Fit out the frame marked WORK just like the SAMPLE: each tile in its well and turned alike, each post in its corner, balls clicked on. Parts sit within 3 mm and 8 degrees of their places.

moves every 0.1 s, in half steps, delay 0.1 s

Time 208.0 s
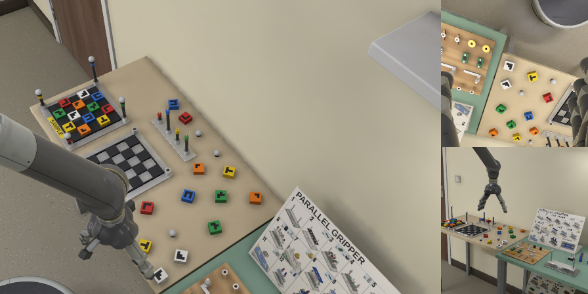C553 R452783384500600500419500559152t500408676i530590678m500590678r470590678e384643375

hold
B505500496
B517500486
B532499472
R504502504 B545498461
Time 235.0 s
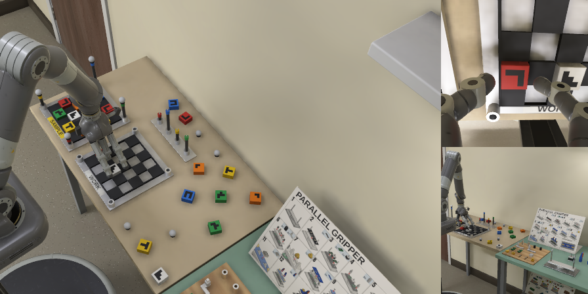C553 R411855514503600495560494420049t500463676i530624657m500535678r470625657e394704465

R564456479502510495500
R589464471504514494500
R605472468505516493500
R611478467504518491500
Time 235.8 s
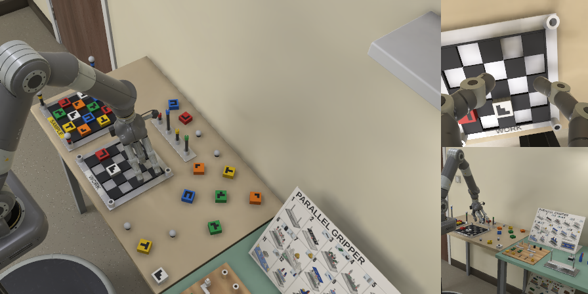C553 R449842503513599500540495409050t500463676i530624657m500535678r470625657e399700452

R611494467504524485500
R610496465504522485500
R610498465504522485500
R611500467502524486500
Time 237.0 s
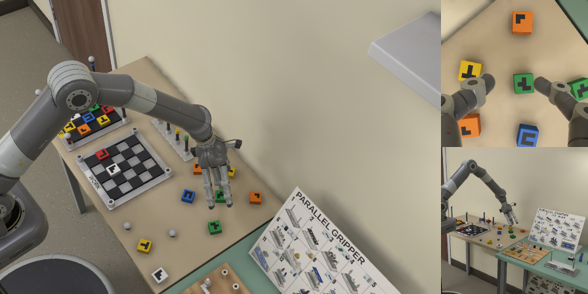C553 R524843481539592491488495401050t500463676i530624657m500535678r470625657e424720458

R594532473499514489500e552570510
R576538482500510491500e543566510
R546536488499506494500e528550511
R516530496e512528510
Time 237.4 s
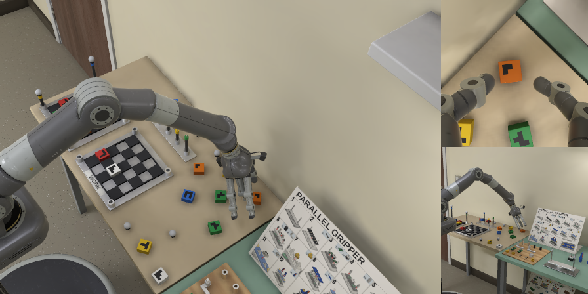C553 R545850475543589486477495403050t500463676i530624657m500535678r470625657e435735459

R501516502e504510507
R499506503e500502504
R499502503499502498500e499500503
Re498500501
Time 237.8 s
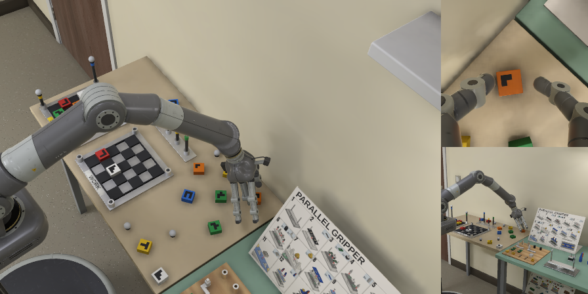C553 R547854474544588485476495403050t500463676i530624657m500535678r470625657e437739460

hold
R500500500
R501512502
R502526504
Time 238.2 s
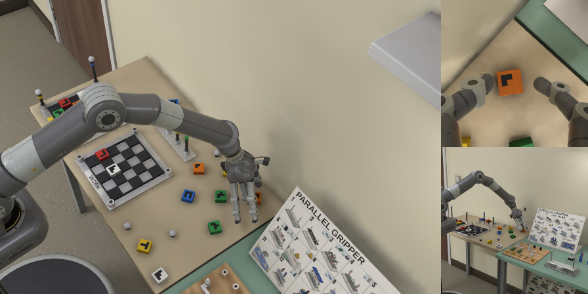C553 R547854474545588484475495403050t500463676i530624657m500535678r470625657e437739460

R500532504502500499500
R501528502t500505500m500495500
R500520500t500512500m500488500
R501512502t500503499i500498502m500496499r500498501
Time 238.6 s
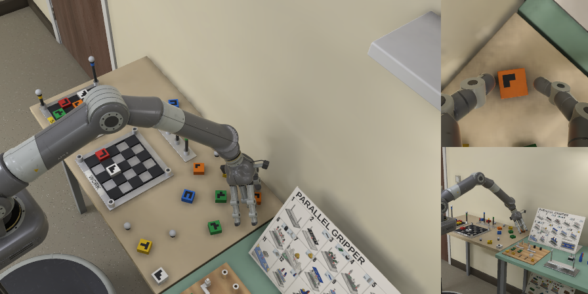C553 R547859475545588485475496403049t500463676i530624657m500535678r470625657e439743462

R500506500t500503500i500501500m500497500r500499500
Rt500502499i500500501m500496499
Ri500497503r500498502
hold
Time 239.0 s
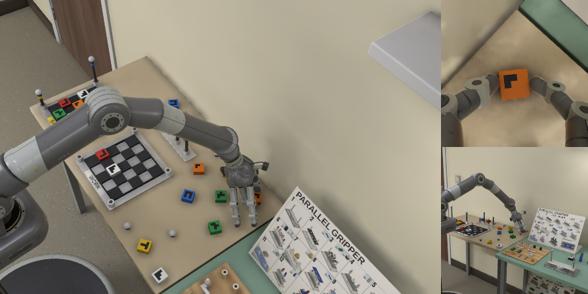C553 R547862475545588485475496403037t500468676i530625657m500529678r470623658e439744462

Rr500497503
Ri500498501r500494505
hold
R500498500i500499500
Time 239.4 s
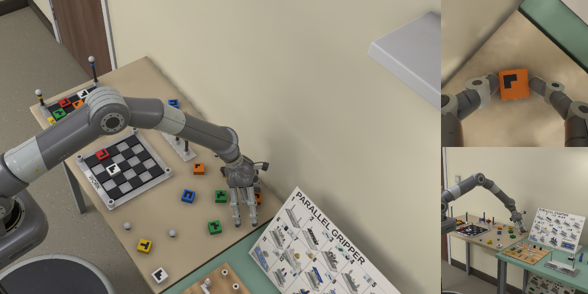C553 R547862475545588485475496403036t500469676i530620661m500528678r470620661e439744462

R498486501500498500500
R494470501500492500500
R470456499500472500500
R446452500500450500500
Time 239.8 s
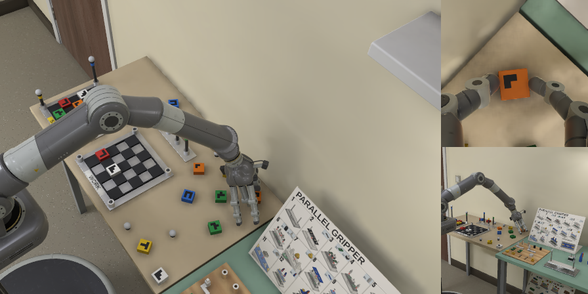C553 R547859475545588486478496403036t500469676i530614666m500528678r470617664e438741461

R428458500500438500500
R422470501501432502500
R425482502501432502500
R434486502501436502500e496464390
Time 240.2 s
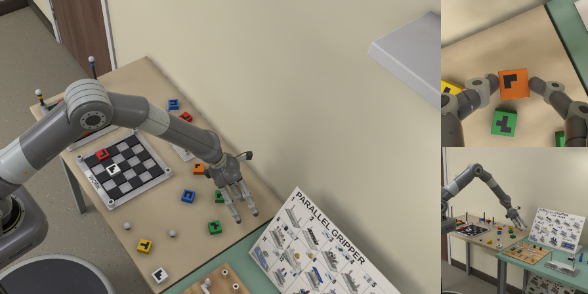C553 R532850476547588506521495402036t500469676i530614666m500528678r470617664e432722446

R439488504501438502500e501480390
R444490504502440504500e505494386
R446492500502440504500e508504386
R449494501502440504500e511516387
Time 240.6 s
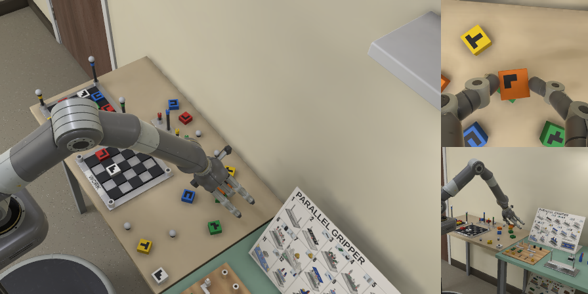C553 R518848477539588526563494422036t500469676i530614666m500528678r470617664e431716424

R450496503502440504500
R450494503503438501500
R445494501504432503500
R438494502502426504500
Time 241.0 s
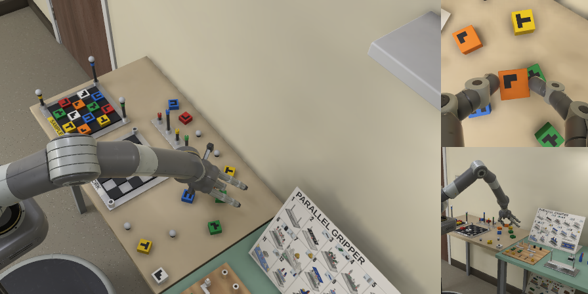C553 R508846477526589538588494453036t500469676i530614666m500528678r470617664e432720402

R439496504502422504500
R438498506502420504500
R437498504502420504500e523554466
R436498505501422502500e523546484
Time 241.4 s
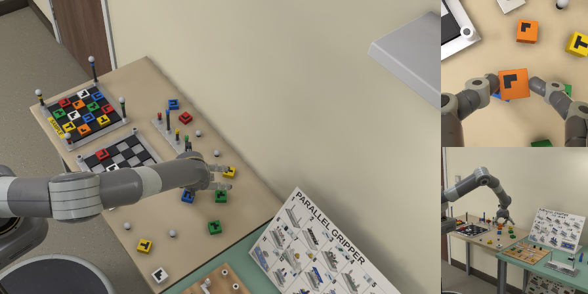C553 R492845478497589546599495515036t500469676i530614666m500528678r470617664e435730387

R435500508501422502500
R433500509499420503500
R433500509499420503500
R429502511499422503500
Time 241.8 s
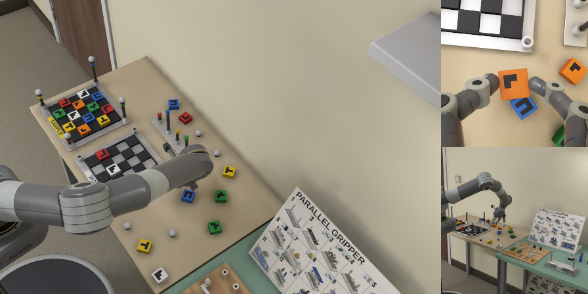C553 R477845479472589537573495568036t500469676i530614666m500528678r470617664e440737387

R427504510499422503500e523512547
R423504512497420504500e520508553
R419506512496420502500e516500559
R412508512498422501500e511494562
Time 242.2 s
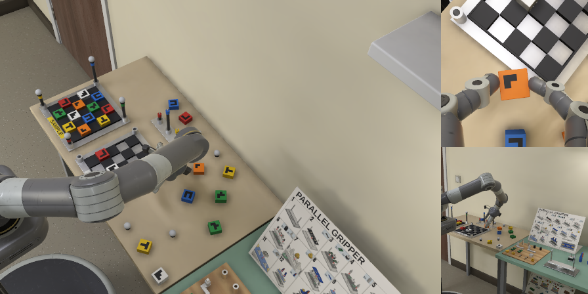C553 R461845480455588515522495597036t500469676i530614666m500528678r470617664e444739396

R410512512498426501500e508492561
R413516510498434501500e507494559
R436522507498454501500e509502545
R466526504498474501500
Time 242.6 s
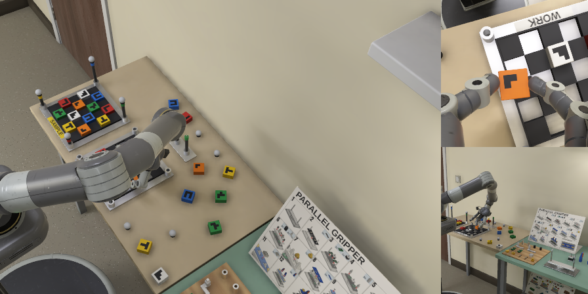C553 R441848482455588488467496594036t500469676i530614666m500528678r470617664e446738409

R487524502500488500500
R496518500
R497510499
R500504500
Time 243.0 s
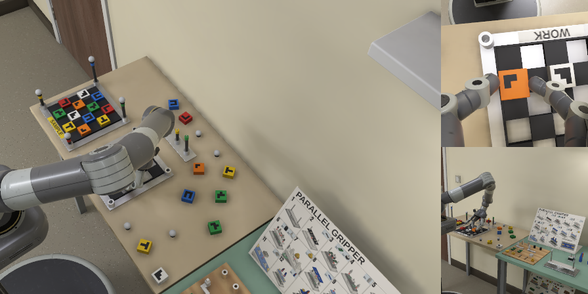C553 R437853482457588482455496589036t500469676i530614666m500528678r470617664e447740413

hold
hold
R502502499506498504500
R504506498511496508500
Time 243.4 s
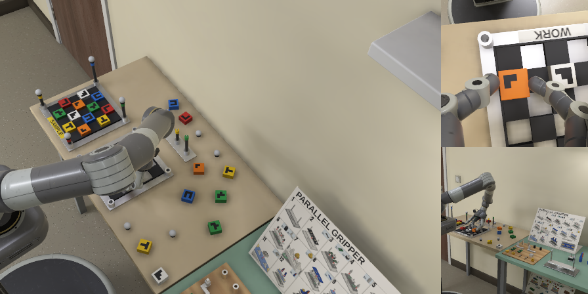C553 R437854483457588483455495589036t500469676i530614666m500528678r470617664e447740413

R504514498507496514500
R504518500503498519500
R501518502500500513500
R498514501
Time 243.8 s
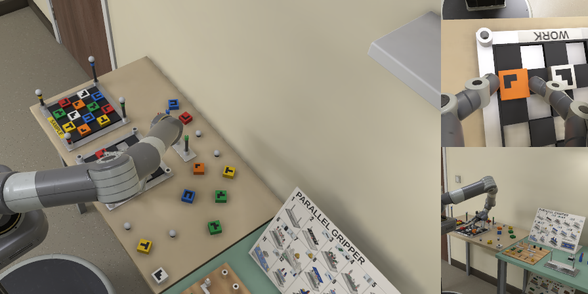C553 R438857483447584486454486588036t500469676i530614666m500528678r470617664e450746411

hold
R500502500
R506502499499500498500
R508502498499500494500i500505496m500497499r500499501
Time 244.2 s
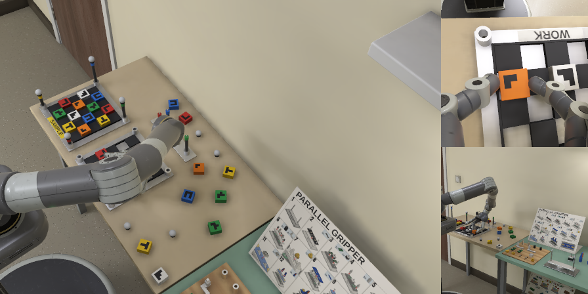C553 R437858482447583485455486588036t500469676i530614666m500528678r470617664e451748412

R502502499500500487500t500501500i500502499m500499500r500499500
R496502500500500482500t500499500i500501500m500501500r500500499
R496500500500500487500t500497500m500502500r500501499
R498498501t500496500i500499501m500503500
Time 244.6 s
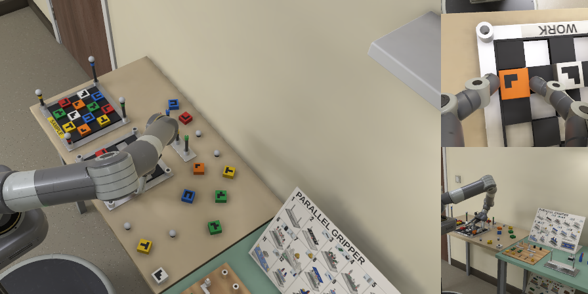C553 R437859482455588485453491588038t500469676i530615665m500530678r470615664e449744412

Rt500495500m500504500
Rt500496500i500505496m500505500r500504498
Rt500497500i500508493r500505496
Rr500506495
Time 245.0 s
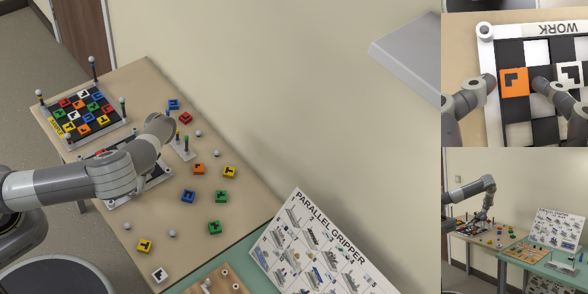C553 R438859482456589485453492588047t500464676i530616665m500534678r470619662e449743412

R500498500i500507494
R500486500e496496493
R502472499500502500500r500502499e492488488
R512458492501510497500e484474477
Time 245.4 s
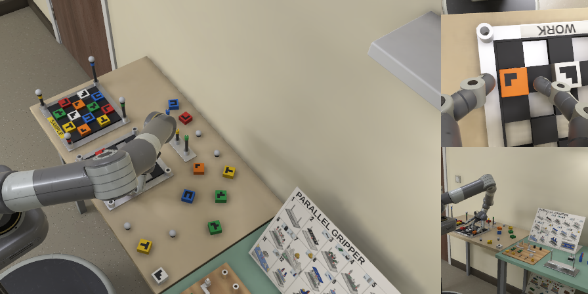C553 R438857482456589485454492588049t500463676i530624657m500535678r470624658e449743412

R528448484502522495500e475462459
R556450470502538490500e470462439
R583456456503552487500r500502498e464466428
R596468450502562486500e461470426
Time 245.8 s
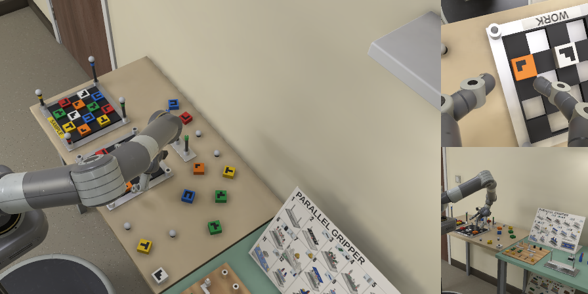C553 R447846478460591496473493596049t500463676i530624657m500535678r470623659e444736403

R598478449500566482500e461474435
R596486450497568481500
R594490451496572482500
R594494451493572481500
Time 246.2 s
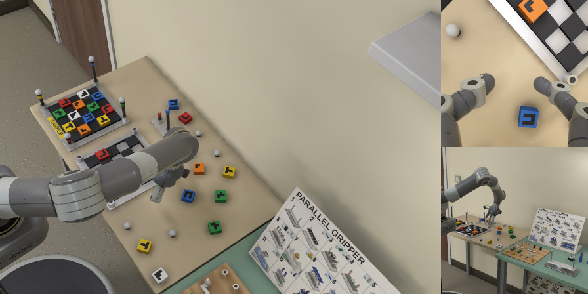C553 R466842469472595511517494598049t500463676i530624657m500535678r470623659e435730389

R592500452491570482500
R593504454488570486500e493486508
R598508454487570487500e503494519
R600516454485568487500e515502530
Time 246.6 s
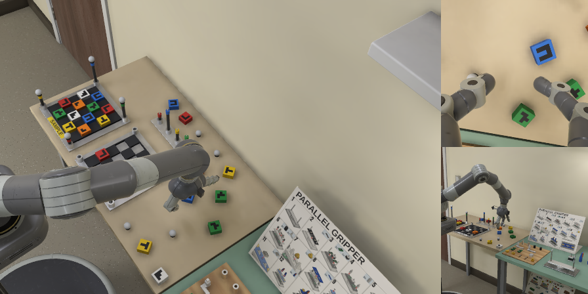C553 R490842457493599514570495571049t500463676i530624657m500535678r470623659e431725388

R597524456484562490500e526512538
R586536462485552492500e532524538
R567544469488540495500
R538540483493524495500
